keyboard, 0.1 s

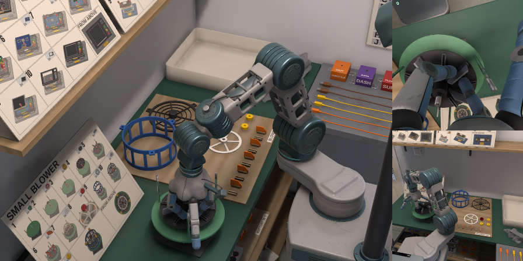R -42 1235 1126, -4 100 0, -99 -4 -14, 13, tips 0 -16 158, 120 0 142, 0 16 158, -118 0 143. Base. Camera 2218, -1 64 77, 100 2 0

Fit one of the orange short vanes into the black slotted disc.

> d1 r8 w1 ring -1 0 -1
